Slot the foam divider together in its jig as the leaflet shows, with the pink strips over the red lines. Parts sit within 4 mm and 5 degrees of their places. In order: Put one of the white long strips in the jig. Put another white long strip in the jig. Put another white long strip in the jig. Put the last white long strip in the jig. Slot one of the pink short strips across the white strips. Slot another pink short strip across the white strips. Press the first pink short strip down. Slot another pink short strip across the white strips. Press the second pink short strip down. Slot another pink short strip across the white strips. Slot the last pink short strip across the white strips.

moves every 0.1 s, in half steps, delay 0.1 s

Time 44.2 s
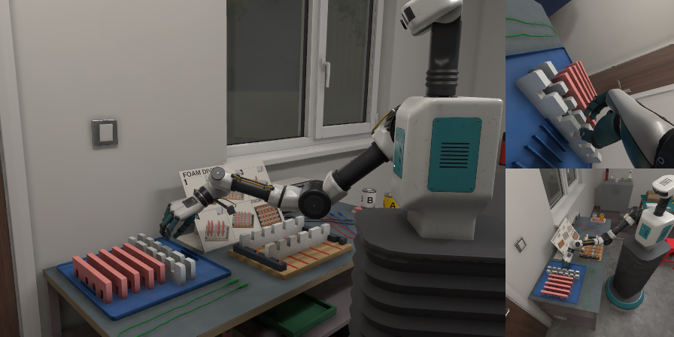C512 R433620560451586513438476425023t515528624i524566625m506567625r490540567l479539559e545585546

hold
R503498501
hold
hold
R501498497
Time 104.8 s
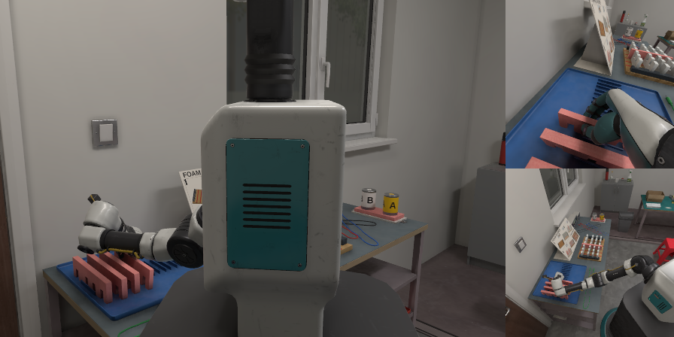C512 R401631549469588535576501565009t515535624i522560626m504559626r490540567l479539559e465590472

R502438499
R501426497
R501418497
R501418497
R502426499
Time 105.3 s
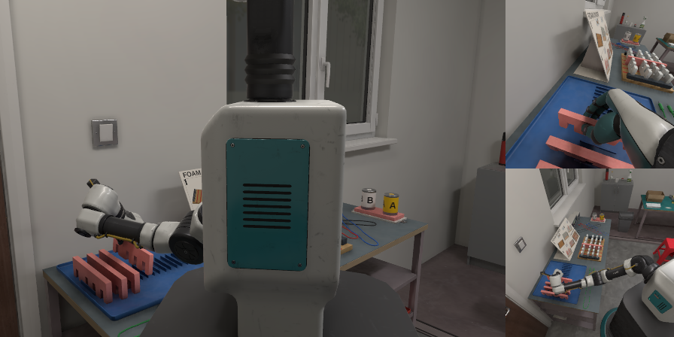C512 R401616549469588535576501565009t515536624i522560626m504559626r490540567l479539559e465587475

R501442497
R503466498
hold
hold
hold
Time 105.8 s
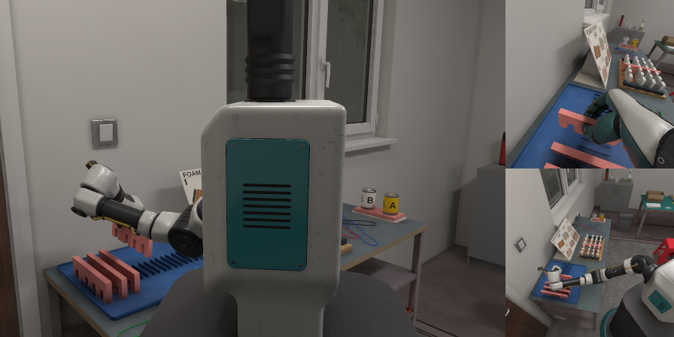C512 R401607549469588535576501565009t515536624i522560626m504559626r490540567l479539559e464586477

B500500499
R501496497 B496499491
B489497475
B482494458
B476492444
B472492435
